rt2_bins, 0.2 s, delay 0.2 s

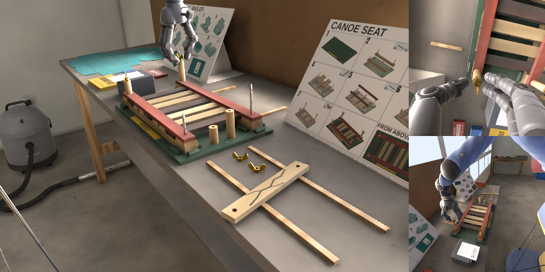R 784 171 964, -1 -1 -100, -99 -13 1, 31, tips 0 -28 176, 15 25 178, -15 24 178. Base. Camera 256 -957 1244, 42 80 -43, 86 -50 -8

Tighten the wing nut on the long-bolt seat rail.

0 128 128 127 128 128 129 226 128 130 128 128 126 128 128 126 128 128 128 128
